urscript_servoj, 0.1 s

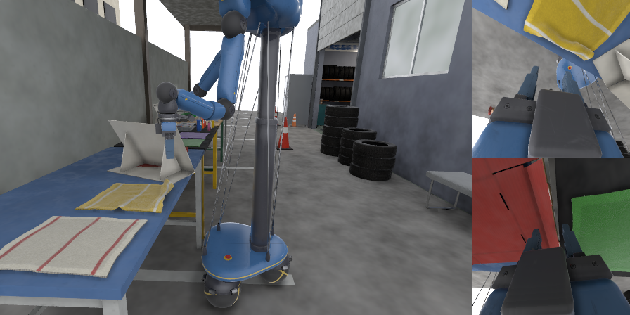R joints 28 34 39 6 -75 -31, 545 -438 873, 1 10 -99, 3 -99 -10, 45. L joints 50 3 106 0 -109 -34, 318 496 992, 0 0 -100, 26 -96 0, 50. Torso joints 841. Base. Camera 101 1431 1232, -4 -97 -26, -100 3 3
servoj([0.4880, 0.5892, 0.6820, 0.0995, -1.3147, -0.5465]) # right
rq_move(133) # right
servoj([0.8643, 0.0523, 1.8566, -0.0051, -1.9098, -0.5979]) # left
rq_move(118) # left
set_torso([0.841])
set_base([0.000, 0.000, 0.0000])

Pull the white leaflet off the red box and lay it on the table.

servoj([0.4958, 0.5324, 0.8804, 0.0949, -1.4589, -0.5660]) # right
servoj([0.8654, 0.0527, 1.8558, -0.0047, -1.9096, -0.5989]) # left
